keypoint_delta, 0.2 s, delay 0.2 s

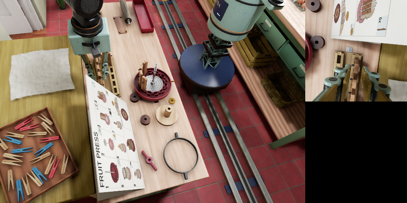R -151 658 488, 0 100 0, -97 0 -23, 25. Camera 816, 9 87 49, 99 -11 0

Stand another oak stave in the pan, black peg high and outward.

R501512500503500501494500500
